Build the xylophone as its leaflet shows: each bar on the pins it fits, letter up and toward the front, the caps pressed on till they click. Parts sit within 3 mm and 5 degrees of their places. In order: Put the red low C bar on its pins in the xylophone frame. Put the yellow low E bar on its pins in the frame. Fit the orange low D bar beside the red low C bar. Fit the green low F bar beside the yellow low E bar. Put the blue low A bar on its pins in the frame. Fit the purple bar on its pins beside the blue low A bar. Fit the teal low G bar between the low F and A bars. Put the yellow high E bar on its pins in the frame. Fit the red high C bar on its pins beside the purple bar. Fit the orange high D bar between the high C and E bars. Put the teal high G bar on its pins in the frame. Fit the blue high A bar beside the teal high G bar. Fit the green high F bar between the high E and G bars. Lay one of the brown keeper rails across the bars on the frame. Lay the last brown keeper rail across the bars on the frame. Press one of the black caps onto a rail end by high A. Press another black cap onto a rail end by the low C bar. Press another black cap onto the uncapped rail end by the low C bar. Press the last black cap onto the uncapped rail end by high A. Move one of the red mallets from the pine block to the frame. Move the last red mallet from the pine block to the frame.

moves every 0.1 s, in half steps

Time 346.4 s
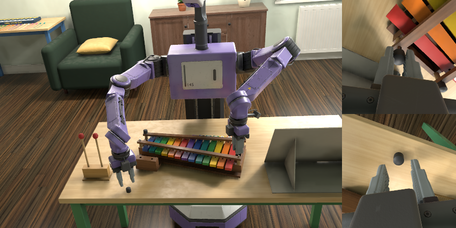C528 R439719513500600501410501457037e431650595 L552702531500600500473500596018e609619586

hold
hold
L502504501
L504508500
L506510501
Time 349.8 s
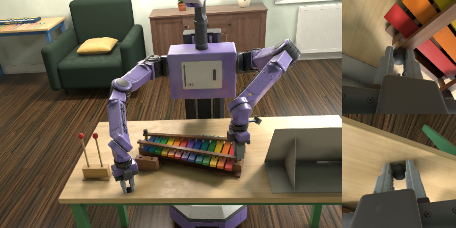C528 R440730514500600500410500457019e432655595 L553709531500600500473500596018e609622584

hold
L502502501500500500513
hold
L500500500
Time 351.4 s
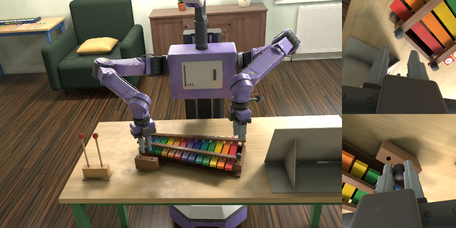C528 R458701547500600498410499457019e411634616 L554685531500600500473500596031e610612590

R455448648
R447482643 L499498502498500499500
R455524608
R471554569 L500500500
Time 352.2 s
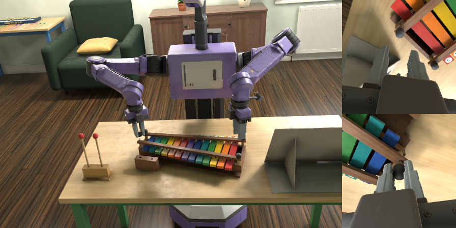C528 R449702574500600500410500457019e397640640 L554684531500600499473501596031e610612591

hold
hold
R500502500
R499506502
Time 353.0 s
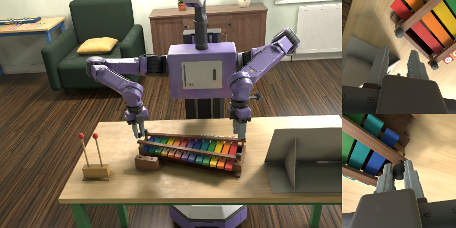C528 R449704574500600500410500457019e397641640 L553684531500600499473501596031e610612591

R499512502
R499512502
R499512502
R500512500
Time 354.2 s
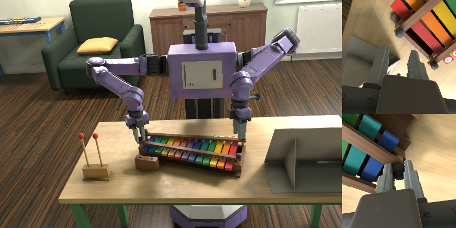C528 R449709574500600499410500457019e397642640 L554684531500600499473501596031e610612591

R499518502
R498502499500500500500
hold
hold
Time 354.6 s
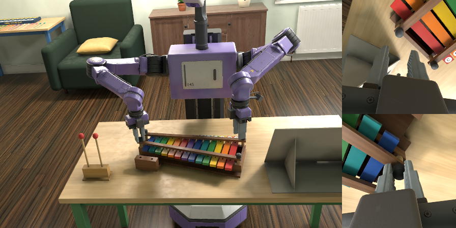C528 R449709574500600500410500457019e397642640 L554684531500600499473501596031e610612591

hold
hold
hold
R500502500500500500513
R499502502
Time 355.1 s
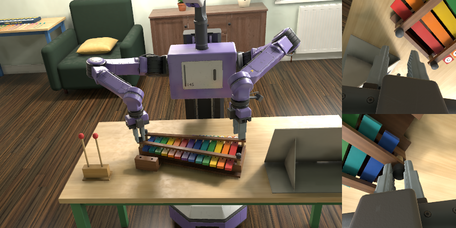C528 R449709574500600500410500457023e397642640 L554684531500600499473501596031e610612591

hold
hold
R500496500
R500482500
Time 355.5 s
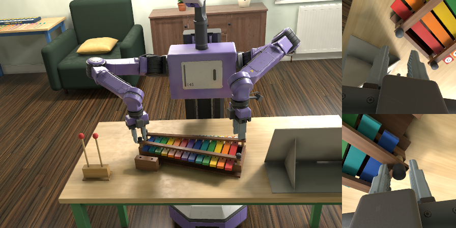C528 R449710575500600500410500457032e397642640 L553684531500600499473501596031e610612591

R500464500500500500509
R482444499500498500500
R455432497502494501500
R418422494502490501500
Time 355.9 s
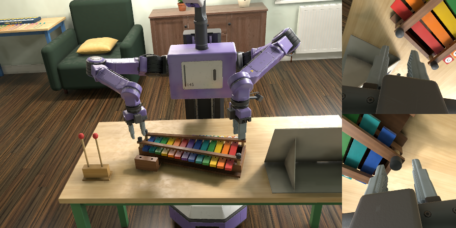C528 R446702574500600500410500456041e397641642 L554684531500600499473501596031e610612591

R385418491502486501500
R367412478500484500500
R364408462500482500500
R382406433499482502500
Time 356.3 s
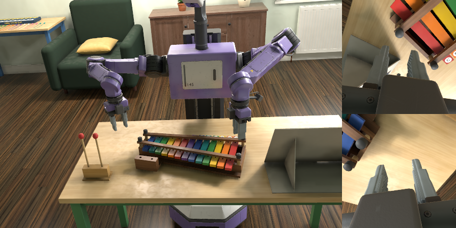C528 R426688571501600500414501449041e395642649 L553684531500600499473501596031e610612591

R402404406501480503500e524446435
R429408380501480503500e541434403
R452414365501482503500e559432379
R471440372499484502500e563448384
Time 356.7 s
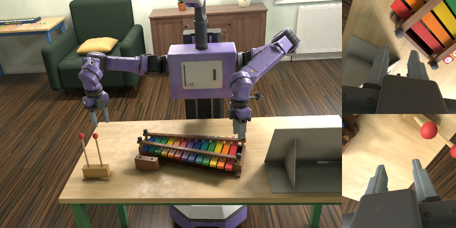C528 R412673554500600501420501440041e401633635 L553684531500600499473501596031e610612591

R481470394499488502500e557472403
R489494431497492501500
R493502464
hold
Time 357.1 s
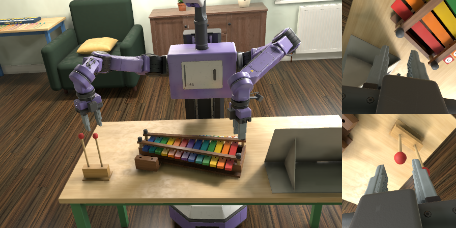C528 R410669540500600501423501436041e408629623 L554684531500600499473501596031e610612591

hold
hold
hold
hold
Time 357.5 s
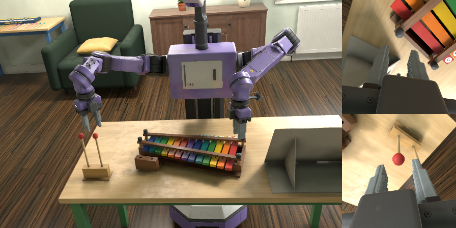C528 R409669540500600500424500436041e408629622 L554684531500600499473501596031e610612591

R499528502
R500556504
R500578504
R499576502
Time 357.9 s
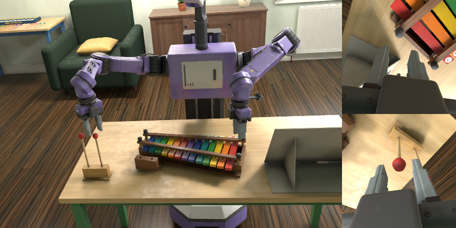C528 R409676540500600500424500436041e407632623 L554684531500600499473501596031e610612591

R499554502
R500528500500500500476
hold
hold
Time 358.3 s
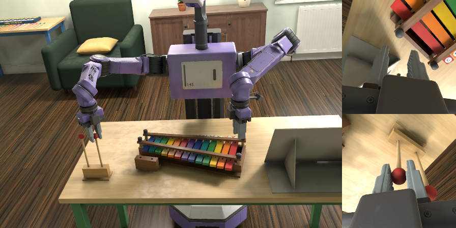C528 R409683540500600500424500436022e406634624 L553684531500600499473501596031e610612591

hold
R500496500
R500476500500500500494
R500450500
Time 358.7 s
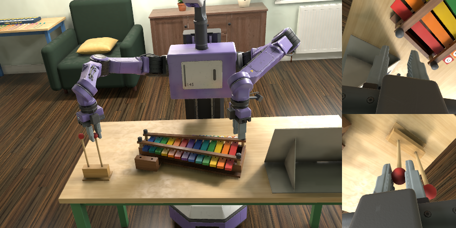C528 R409681540500600500423500436022e406633624 L553684531500600499473501596031e610612591

R502424501
R502412501e515472495
R502418501
R505432503500496500500
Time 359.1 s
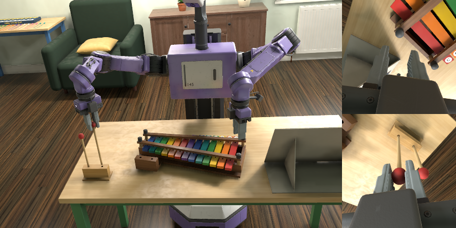C528 R409668540500600500423500436022e408629623 L554684531500600499473501596031e610612591

R527456509500478500500
R560476517500458500500
R599492528500436500500
R629500536500426500500e491504511
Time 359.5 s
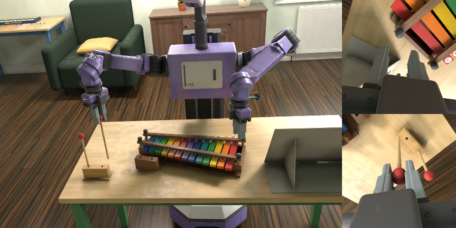C528 R420664543500600500442499419022e408627624 L553684531500600499473501596031e610612591

R651504542500432500500e497502505
R655508544501448498500e505496496
R637516539501468498500e510492492
R609520531501482498500e509494489
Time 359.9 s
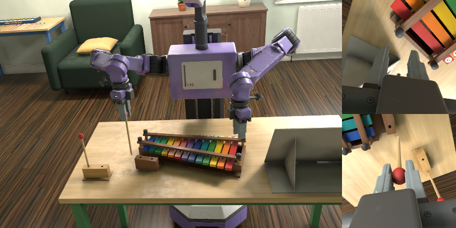C528 R444665550499600499467499406022e408626624 L554684531500600499473501596031e610612591

R567518521
hold
hold
hold
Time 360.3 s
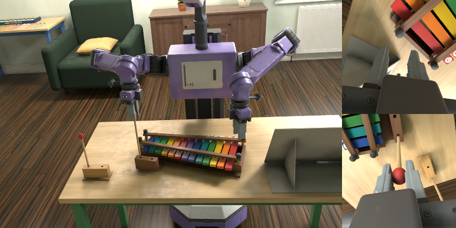C528 R450667551500600500469500405022e409626623 L553684531500600499473501596031e610612591

hold
hold
R502506501
R500514500
R500524500
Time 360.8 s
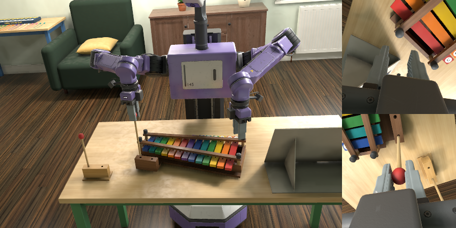C528 R450668552500600500469500405022e409626623 L553684531500600499473501596031e610612591

R500532500
R501542498
R503548499
R503552499
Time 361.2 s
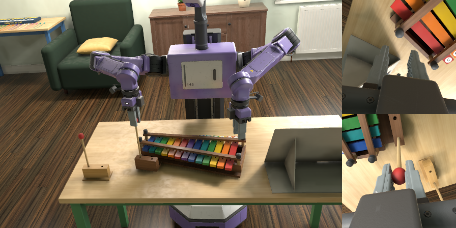C528 R450675551500600500469500405022e408629623 L553684531500600499473501596031e610612591

R503548499
R503538499
R504526500500500500500
hold
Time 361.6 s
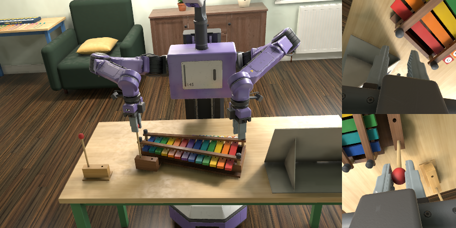C528 R451681551500600500469500405022e407631623 L553684531500600499473501596031e610612591

hold
hold
hold
R500502500500500500510
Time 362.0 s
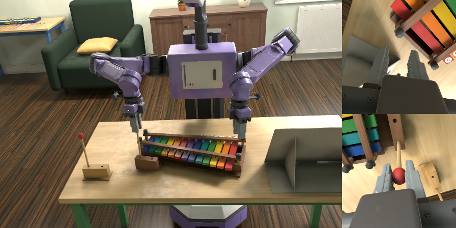C528 R451682551500600500469500405022e407631623 L553684531500600499473501596031e610612591

R500502500500500500504
hold
hold
R500498500500500500512
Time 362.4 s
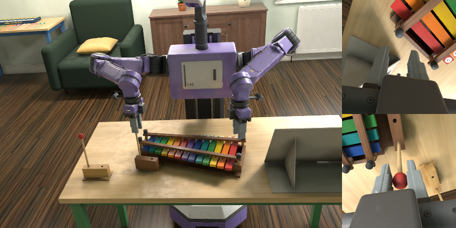C528 R451682551499600500469500405026e407631623 L553684531500600499473501596031e610612591

hold
hold
hold
R500490500
R500472500e503494499
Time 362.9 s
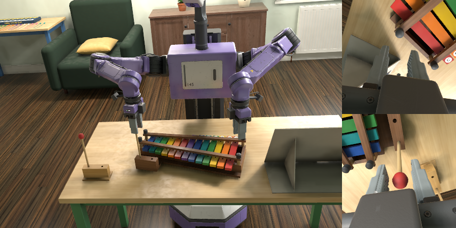C528 R451681551499600500469500405038e407631623 L553684531500600499473501596031e610612591

R500454500e505488499
R500442500
R483444497500504500503
R451454492500510500500
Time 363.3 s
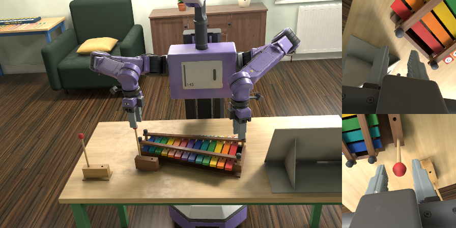C528 R450673551500600500469499405041e408628623 L554684531500600499473501596031e610612591

R410466484500520500500
R371476478500528500500e485506521
R347480473500534500500e485512517
R334482470500536500500e490512508
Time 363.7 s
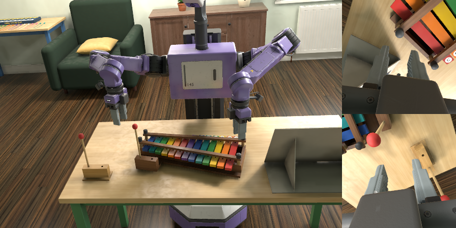C528 R432668548500600500456500410041e406629626 L553684531500600499473501596031e610612591

R332484471500536500500e497510498
R330486470500536500500e506506485
R347498475502532501500e510506478
R378516479501526503500e510512476
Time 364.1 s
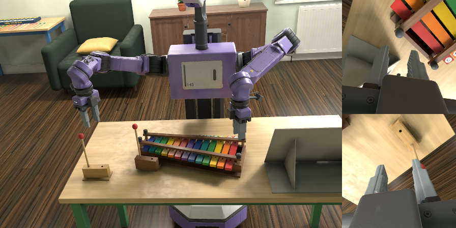C528 R405666543501600500439501421041e407630625 L553684531500600499473501596031e610612591

R419526487501518503500
R458520492
R483510497
hold
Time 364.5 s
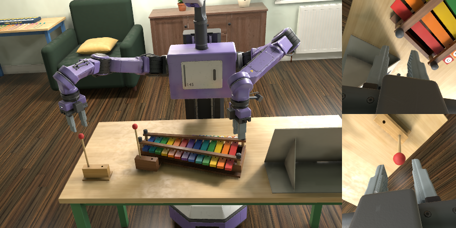C528 R394669541500600501433501426041e407632622 L553684531500600499473501596031e610612591

hold
hold
R501528498497500501500
R503554499
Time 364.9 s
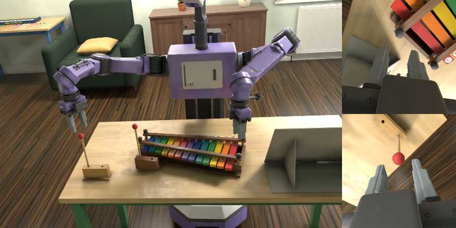C528 R394670541500600500433500426041e407632622 L553684531500600499473501596031e610612591

R502576501
R502574501
R500552500
R500528500498500499476
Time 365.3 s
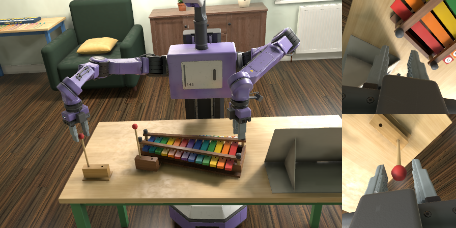C528 R395682541500600500433500426041e405636624 L553684531500600499473501596031e610612591

hold
hold
hold
R500496500
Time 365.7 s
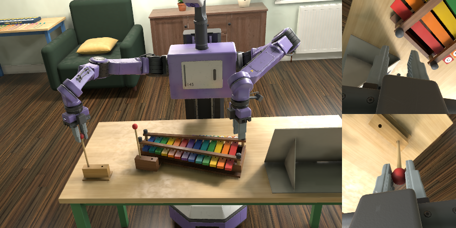C528 R394683541500600499433499426022e404636625 L554684531500600499473501596031e610612591

R502476501500500500494
R502450501
R502424501
R502412501
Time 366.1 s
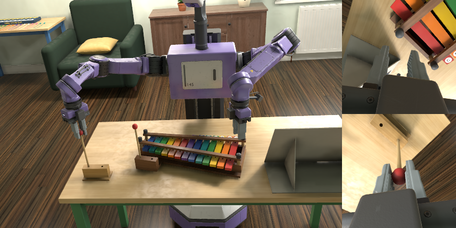C528 R395676542500600499433499426022e405634625 L553684531500600499473501596031e610612591

R500418500e518472485
R504432498502502501500e519478483
R525454489502512501500
R552474475500524500500
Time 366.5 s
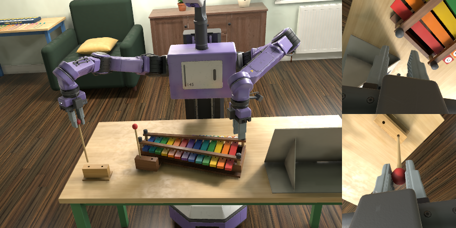C528 R395664541500600499431499427022e408630622 L553684531500600499473501596031e610612591

R589488459500540500500
R615498447501552498500
R634500446501560498500
R643502454501566498500e549474459
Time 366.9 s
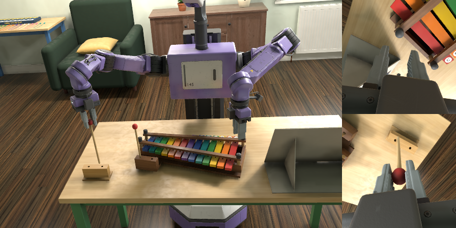C528 R412663533500600500415500448022e415625616 L553684531500600499473501596031e610612591

R649502476498570499500e536472477
R651504500498572499500e526470492
R645504529498570499500
R640504554499568497500
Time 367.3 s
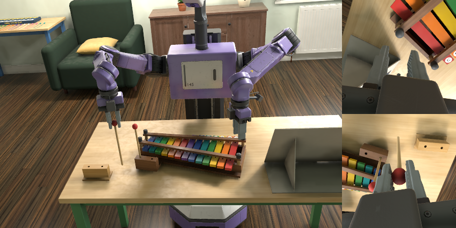C528 R437664531499600499401499485022e420620613 L553684531500600499473501596031e610612591

R630504574501566498500
R621506582502562497500e502456536
R601510573502552497500e502468529
R574516555501538498500
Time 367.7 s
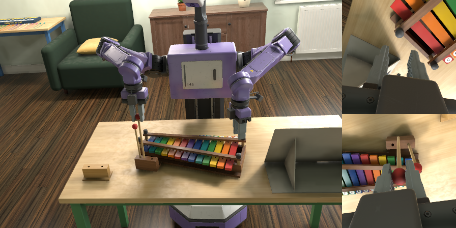C528 R457665543500600499402500521022e421612619 L554684531500600499473501596031e610612591

R544514532501522498500
hold
R506502506501504498500
hold
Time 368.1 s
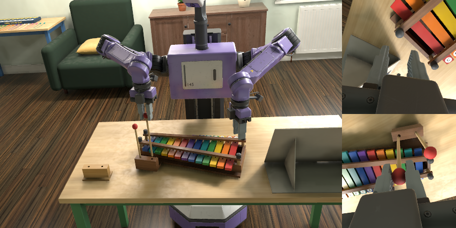C528 R463667547500600499405500531022e421611620 L553684531500600499473501596031e610612591

hold
hold
R498508499501500503500
R498518499
R498528499
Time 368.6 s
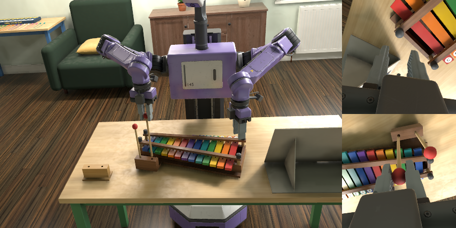C528 R463668547499600500405500531022e421611620 L553684531500600499473501596031e610612591

R498534499
R498542499
R498548499
R499550497e493522489
